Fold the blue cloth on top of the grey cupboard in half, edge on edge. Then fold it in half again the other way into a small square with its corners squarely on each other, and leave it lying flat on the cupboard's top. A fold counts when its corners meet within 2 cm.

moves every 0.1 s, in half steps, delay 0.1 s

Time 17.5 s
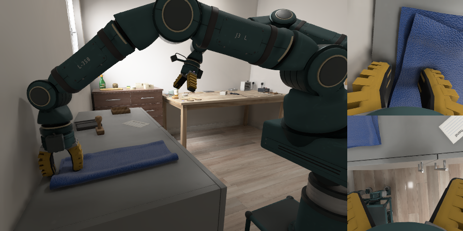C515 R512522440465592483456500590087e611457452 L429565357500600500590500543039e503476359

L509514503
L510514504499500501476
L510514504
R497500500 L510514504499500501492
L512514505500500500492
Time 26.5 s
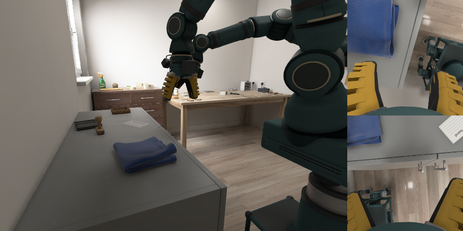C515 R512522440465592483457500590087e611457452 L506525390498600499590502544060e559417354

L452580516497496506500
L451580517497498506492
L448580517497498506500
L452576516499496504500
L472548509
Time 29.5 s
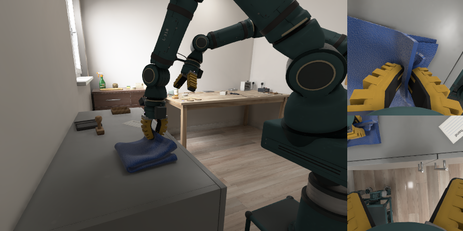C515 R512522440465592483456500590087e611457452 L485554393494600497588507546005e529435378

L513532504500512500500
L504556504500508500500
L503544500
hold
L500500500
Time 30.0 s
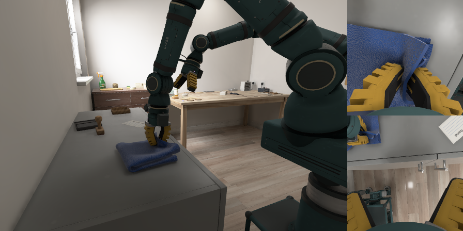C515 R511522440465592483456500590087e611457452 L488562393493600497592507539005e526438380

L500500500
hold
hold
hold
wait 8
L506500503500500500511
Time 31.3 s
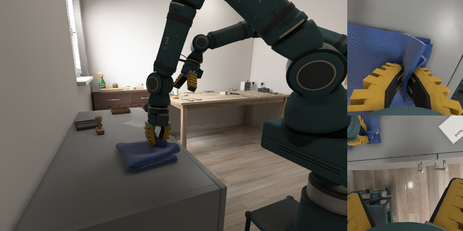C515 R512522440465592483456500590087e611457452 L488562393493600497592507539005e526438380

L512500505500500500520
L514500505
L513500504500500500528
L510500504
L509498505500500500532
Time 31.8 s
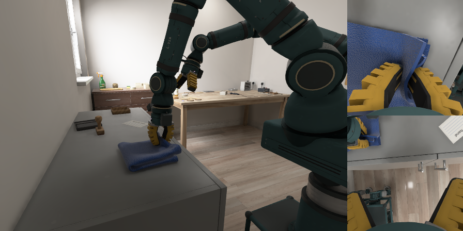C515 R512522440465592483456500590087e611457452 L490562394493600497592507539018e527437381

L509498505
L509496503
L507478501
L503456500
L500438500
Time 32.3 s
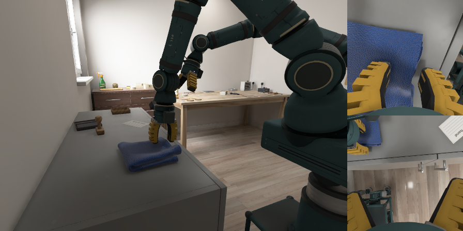C515 R511522440465592483456500590087e611457452 L492559395493600497592507539041e529435381

L501434499500500500510
L506426500
L510422498500500500517
L517414497
L522410494499500499508
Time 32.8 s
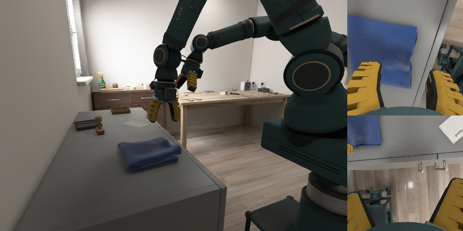C515 R512522440465592483456500590087e611458452 L494540395493600497592508539059e541425372

L527402495
L528402493
L520440494
L507478498
hold
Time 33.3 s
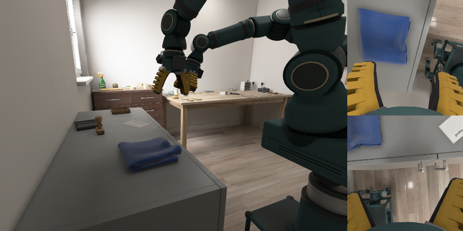C515 R512522440465592483456500590087e611458452 L500519393493600497592508539068e557418357

hold
L500510492503484500497
L499518486504468498495
L498524485503460497500
L499524486501462499496
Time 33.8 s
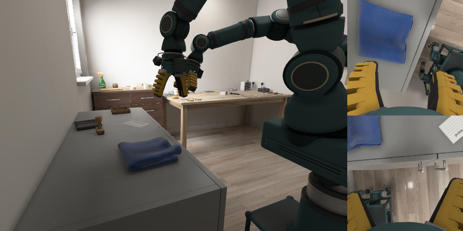C515 R512522440465592483456500590087e611457452 L500521392494600498585506552064e556418357

L501524482503460500500
L501522482503462500497
L499522483503460500500
L499524486503460500497
L501524484501460499500
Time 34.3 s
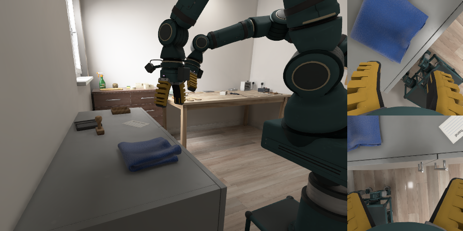C515 R512522440465592483456500590087e611457452 L499528387496600498561504579059e554419359

L499522483503462497497
L499522483504462498500
L501522484503462500497
L501524484503460500500
L498522485503462500497
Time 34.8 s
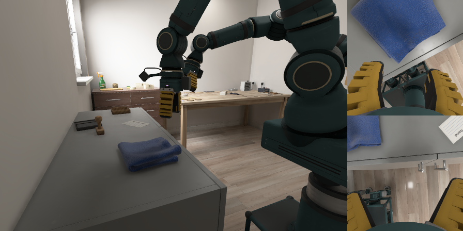C515 R512522440465592483456500590087e611457452 L500534383498600499530501595055e550420361

L499524483501460499500
L499522483501462499497
L499522483503460500500
L501522484504460498496
L501524484504460498500
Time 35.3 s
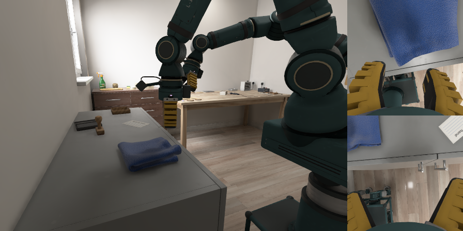C515 R512522440465592483456500590087e611457452 L499540379498600501494499600050e547421363

L499524483503462500497
L499522483501462499500
L499520486501464499500
L500514492503476500500
hold
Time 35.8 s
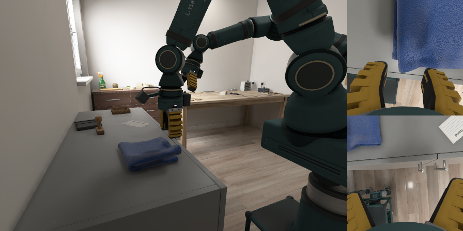C515 R512522440465592483456500590087e611457452 L499545375499600503461497592048e543424365

L501500499500500500500
hold
hold
L499546499500492500500
L497586497500486500500
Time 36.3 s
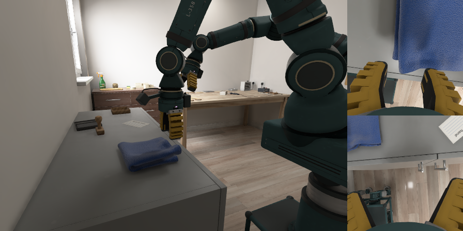C515 R512522440465592483456500590087e611457452 L499546375498600503460496591048e542424365

L497586497500488500500
L497552500500494500490
L500520503
L500506506500500500482
L495500509
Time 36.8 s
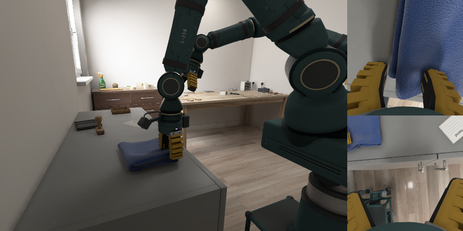C515 R512522440465592483456500590087e611457452 L499561375499600503453497588047e530433371

L495500509500500500482
L496500507
L496500507500500500490
L495500509
L493500510500500500492
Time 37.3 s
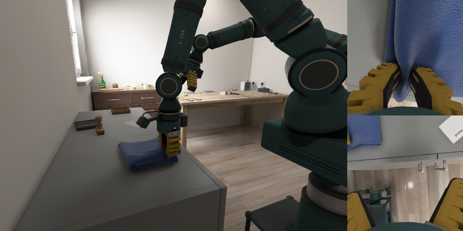C515 R512522440465592483456500590087e611457452 L498561377499600503453497588016e529434372

L495500512500500500492
L496500510500500500495
L497502509500500500495
L497502506
hold
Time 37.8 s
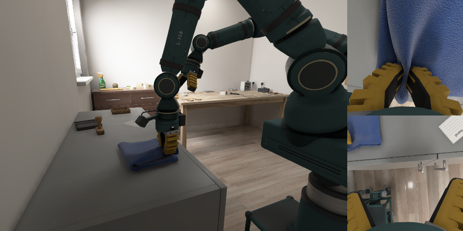C515 R512522440465592483456500590087e611457452 L497562379499600503453497588004e529434374

L500498500
L500494500
L499486499500502500500
L496476493500506500500
L492470488500510500500
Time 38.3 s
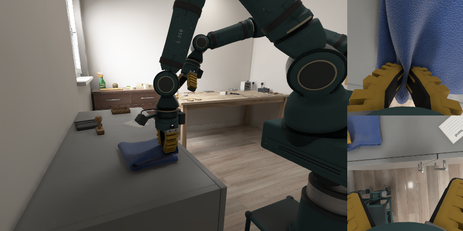C515 R512522440465592483456500590087e611457452 L496560379499600503454497589004e530434374

L490496485500510500500
L490524485500510500500
L493528490500508500500
hold
hold
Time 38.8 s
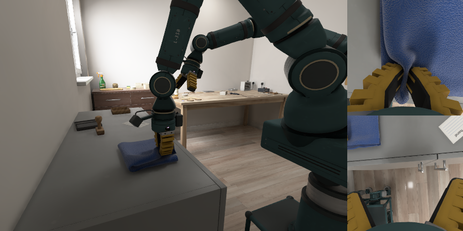C515 R511522440465592483456500590087e611457452 L494561376499600503461497592004e529434372

hold
L500502500
hold
hold
L500500500500500500516
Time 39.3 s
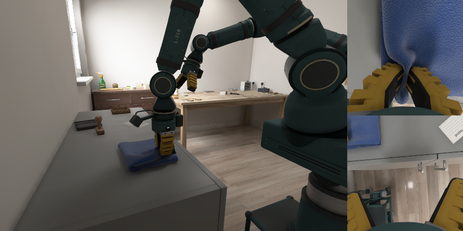C515 R512522440465592483456500590087e611457452 L494561376499600503461496592004e529434372

hold
hold
hold
hold
hold
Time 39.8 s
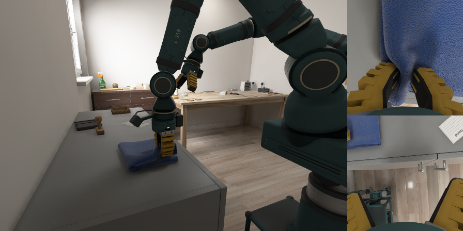C515 R512522440465592483456500590087e611457452 L494561376499600503461496592020e529434372

L500500500500500500509
L501500496
L504498490500500500508
L507498484
L508498483500500500506
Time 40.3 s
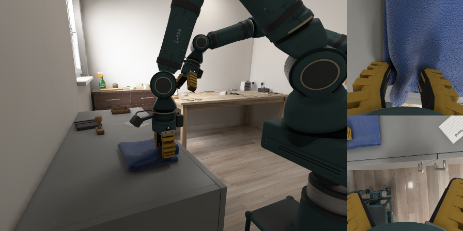C515 R512522440465592483456500590087e611457452 L495560375499600503461496592040e529434371

L507500484
L504500487
L504486493
L503466497
L500448500
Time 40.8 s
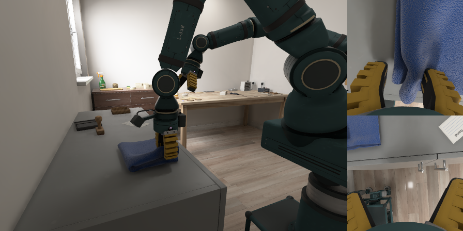C515 R511522440465592483456500590087e611457452 L496558372499600503461496592048e530433369

L500438500500500500506
L506434500
L513430498500500500513
L520422499
L527416498500500500518
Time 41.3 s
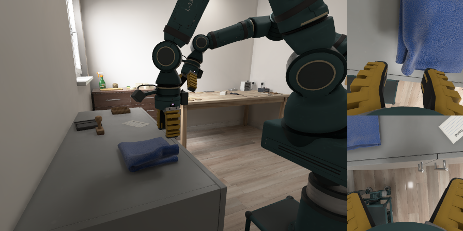C515 R512522440465592483456500590087e611458452 L498541372498600503461496592051e543423364

L534412496
L539408496
L531430496e573484456
L515466498e535494486
Le506498500
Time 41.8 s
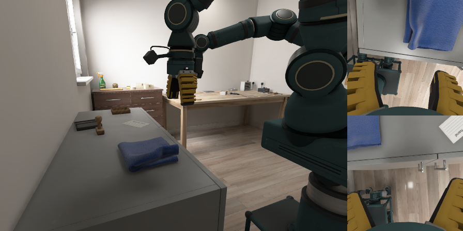C515 R512522440465592483456500590087e611458452 L506520370498600503461496592067e566416348

L497502503
hold
L501500501500500500469
L488524508499500499500
L467562518499500499460
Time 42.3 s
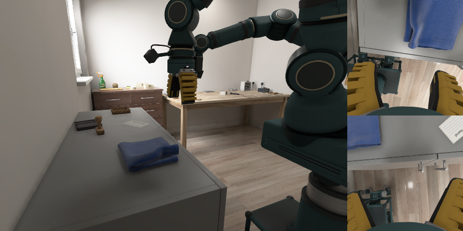C515 R512522440465592483456500590087e611457452 L505522371498600503461497592067e565416349

L456588524499500499460
L458588524497500500460
L468582517497500500464
L476576511497500500500
L485572505
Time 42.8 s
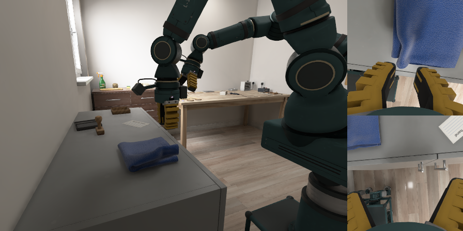C515 R512522440465592483456500590087e611457452 L497542376500600501461499592029e545422363

L492568500
L498556496
L501546493
L501536493
L501528490
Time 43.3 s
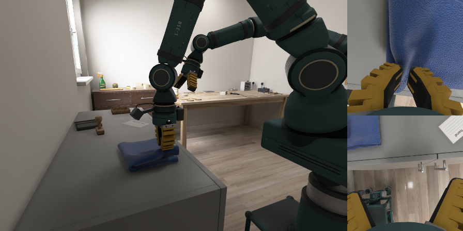C515 R512522440465592483456500590087e611457452 L495558375500600500461500592009e531432371

L502518486
L505510483499500499500
L504498484
L504482487
L504462490
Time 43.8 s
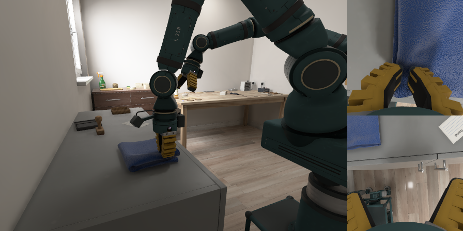C515 R512522440465592483456500590087e611457452 L496560372500600500462500592009e529434370

L507442493
L508430497
L511424497500500500530
L515420498
L521414501500498500540
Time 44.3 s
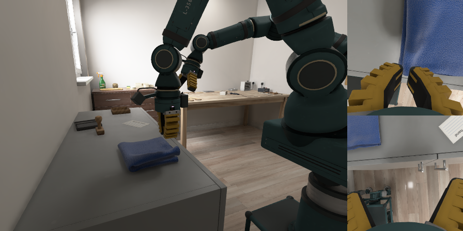C515 R512522440465592483456500590087e611457452 L498543370500600500462500592010e542424365

L526406502500498500540
L528400505500500500532
L521424503
L511464502
L501494501
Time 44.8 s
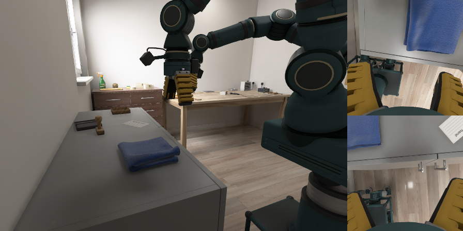C515 R512522440465592483456500590087e611457452 L504521371499600500461499592074e563416350

hold
hold
hold
hold
hold
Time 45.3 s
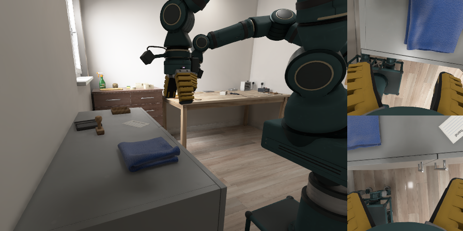C515 R512522440465592483456500590087e611457452 L504521371500600500461500592074e564416350

hold
hold
hold
hold
hold
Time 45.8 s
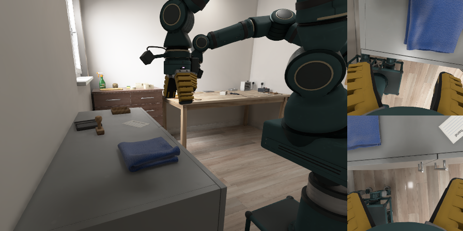C515 R512522440465592483456500590087e611457452 L504521371500600500461500592074e564416350

hold
hold
hold
hold
hold
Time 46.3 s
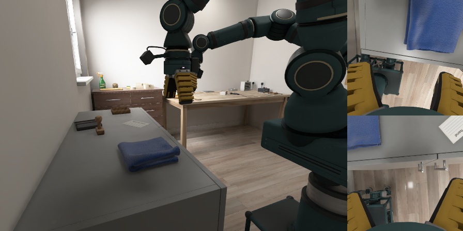C515 R512522440465592483456500590087e611457452 L504521371500600500461500592074e564416350

done
